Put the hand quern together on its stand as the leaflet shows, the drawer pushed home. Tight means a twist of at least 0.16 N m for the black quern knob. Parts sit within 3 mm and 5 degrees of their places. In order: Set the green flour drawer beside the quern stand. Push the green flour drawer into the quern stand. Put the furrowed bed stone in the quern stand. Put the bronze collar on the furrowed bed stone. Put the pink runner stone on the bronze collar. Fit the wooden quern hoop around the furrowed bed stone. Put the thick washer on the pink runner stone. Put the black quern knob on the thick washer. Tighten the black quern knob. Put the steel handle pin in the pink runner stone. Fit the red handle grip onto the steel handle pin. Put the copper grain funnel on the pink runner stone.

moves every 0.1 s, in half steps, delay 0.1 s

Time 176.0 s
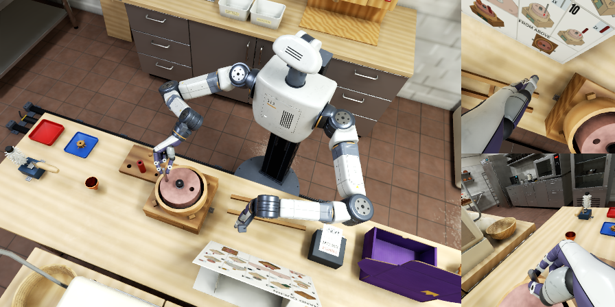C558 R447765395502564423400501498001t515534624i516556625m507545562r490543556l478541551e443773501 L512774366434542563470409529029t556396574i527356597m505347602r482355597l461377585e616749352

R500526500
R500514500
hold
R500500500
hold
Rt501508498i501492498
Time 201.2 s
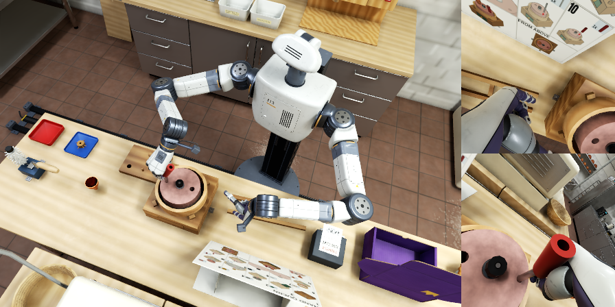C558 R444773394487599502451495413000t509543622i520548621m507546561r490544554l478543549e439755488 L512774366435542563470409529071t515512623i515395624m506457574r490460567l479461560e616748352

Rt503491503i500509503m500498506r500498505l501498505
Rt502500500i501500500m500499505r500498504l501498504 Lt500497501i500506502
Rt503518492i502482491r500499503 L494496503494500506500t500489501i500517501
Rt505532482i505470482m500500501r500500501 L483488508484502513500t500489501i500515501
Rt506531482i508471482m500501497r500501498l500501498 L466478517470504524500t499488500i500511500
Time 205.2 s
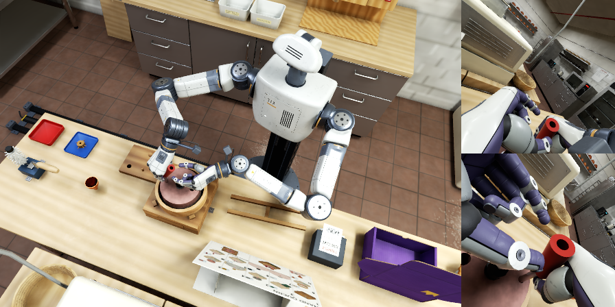C558 R445773393488599502451495413000t512544621i520557626m506544565r490542558l478541552e439755488 L462751387407517534535505593025t515482625i515425625m506457575r490460566l479461560e588766361

Rt504525489i503475487 L476506510e474496508
Rt506533481i505467479m500500499r500500499l500501500 L477504508
Rt506523487i506474485m500500497r500501497l500501498 L480504508
Rt507512493i504489494m500500497 L483502506
Rt505502499i503503502m500500497r500501497l500501498 L490502504
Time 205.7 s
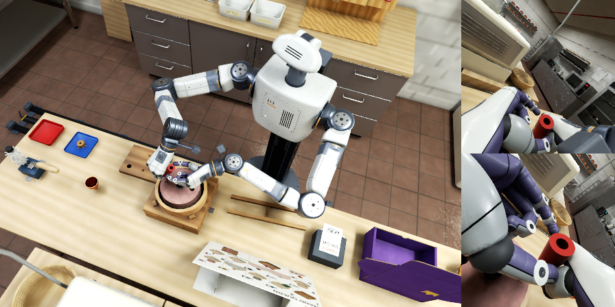C558 R444773394487599502451495413000t508555617i519542619m506546565r490542557l478541552e439755488 L456752390408517534535505593025t515482625i515425625m506457575r490460566l479461560e582766363

Rt504495503i502511505l500501498
Rt503489505i501516506m500500497r500501498
Rt502490504i500513505m500499499r500501500l501500500
Ri500510504m500499501r500500502l501499502
Rt502497501i500503501m500499502r500499503
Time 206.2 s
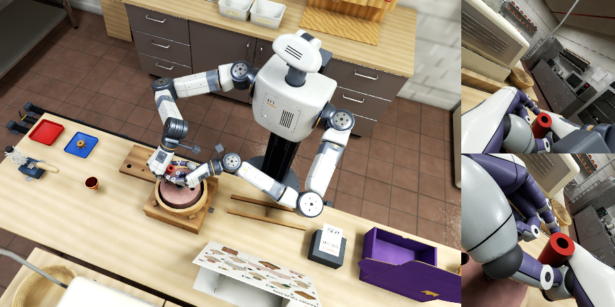C558 R445773393487599502451495413000t511546621i520557625m506545563r490543556l478542551e439755488 L456752390408517534535505593025t515482625i515425625m506457575r490460566l479461560e582766363

Rt503512495i502486494m500499503r500499503l500499503 Lt500499500i500504501
Rt505527486i504473485l500499501
Rt506530482i504468480m501500500r499500499l501500500 Li500505500
Rt505519489i503477486m500500497r499501497l500501498 Li500507500
Rt506510495i504490495m500501497 Li500507500
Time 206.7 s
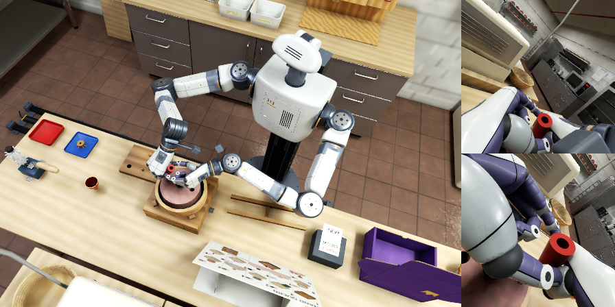C558 R444773394487599502451495413000t509556616i519542618m506545565r490542557l479541552e439755488 L456752390408517534535505593022t515481625i515431626m506457575r490460566l479461560e582766363

Rt504503499i503501502r500501498l500501498 Li500506500
Rt504496502i503508505m500501497r500501498l500501498 Li501507500
Rt503489505i502514507r500501498 Lt500498500i500503499
Rt501490504i500511505m500499500r500500501l500500501 Lt500494499i501506498m500500499l500500499
Rt501492503m500498503r500499502l501499502 Lt500489498i501509497m500500497r500500497l500500498
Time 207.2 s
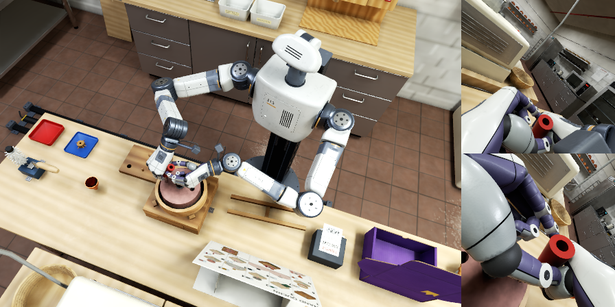C558 R444773394487599502451495413000t510548620i521554625m506546562r490544555l478543550e439755488 L456752390408517534535505593018t515481625i516437625m506457575r490460566l479461559e582766363

Rt501498500i500501500m500498504r500498503l501498503 Lt501492499i501507498l501500497
Rt503515493i502484492m500499504r500499503l501498503 Lt500493499m500500497r500500497
Rt506529484i504471482m500500502l501499502 Lm500500497r500500497l501499498
Rt507530483i502469479m500500499r500501500l500501500 Lt500492499i500507499m500500497l500499498
Rt505519490i501474483m500500498r500501498l500501498 Lt501493499i501508498m500500497r500499498
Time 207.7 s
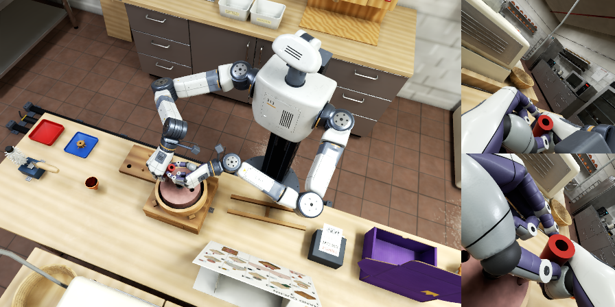C558 R444773394488599501451495413000t509558615i519542618m506546566r490542559l478541553e439755489 L456752389408517534535505593014t515477624i516439625m506457570r490460561l479460555e582766363

Rt507515492i505487492m500501498 Lt501492499i501509498m500500497r500499498l500499498
Rt506509496i502495497m500501498r500501498l500501498 Lt502490498i502512496m500500497r500499498
Rt505502501i503503501m500501497r500501498l500501498 Lt502489498i502513496m500500497r500499497l500499498
Rt504495504i502508503r500501498 Lm500500497l500499498
Rt504489506i501513504r500501498l500501498
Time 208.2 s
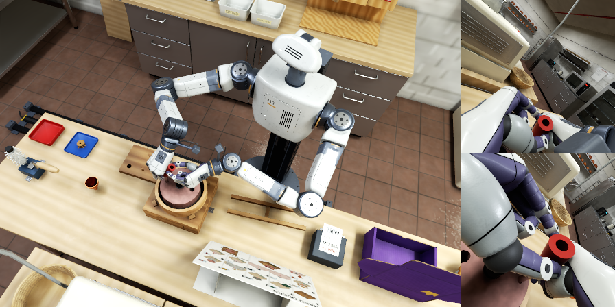C558 R444773394487599502451495413000t510556618i521544619m506548563r490544555l478542550e439755489 L456752389408517534535505593013t515476624i516440625m506456565r490459558l479459553e582766363

Rt502493504i500508503m501498499r500500499l501500500 Li502512496m500499498r499499498l500499498
Rt502496502m501497499l500500501
Rt502494503i500507503m500498499l500500501
Rt503496502i501504502m500498502r500499502l501499502
Rt503502499i501498499m500499502
